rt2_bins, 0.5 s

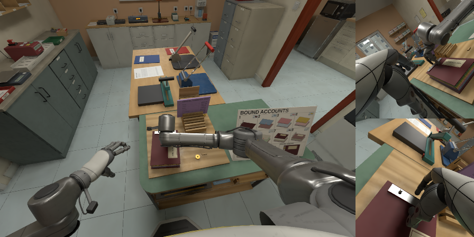R 634 -25 921, -3 3 -100, 99 -14 -4, 20, tips 16 25 122, 17 76 124, 7 47 80, -11 44 71. L 415 182 1063, 39 -23 -89, -76 46 -45, 104, tips 9 10 133, 25 -112 135, 6 -113 135, -11 -113 131. Base. Head -10 48. Camera 132 -12 1603, 66 -12 -74, -17 -98 0

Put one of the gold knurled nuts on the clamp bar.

0 98 105 163 127 124 163 194 128 125 128 128 130 128 128 128 128 128 128 128 128 128 128 128 128 128 0 128 128 128 128 128 128 128 128 128 128 128 128 128 128 128 128 128
